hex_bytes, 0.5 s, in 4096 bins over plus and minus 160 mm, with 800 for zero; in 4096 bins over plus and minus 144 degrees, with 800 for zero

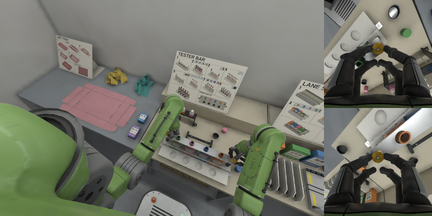R 387 712 218, -1 100 0, -48 -1 88, 22, tips 18 -19 147, 18 19 147, -18 11 145, -18 -12 145. L 51 711 369, 0 100 0, -40 0 92, 21, tips 19 19 146, 18 -19 147, -18 -8 143, -18 8 144. Base. Camera 852, 0 80 61, 100 0 0

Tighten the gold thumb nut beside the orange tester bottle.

8737368048027FEB56F227FE7F280380080F80080080F7FF800800800873737803800802B4FF377FB7DD7EE8008207F38008267F48007D97F1800800800
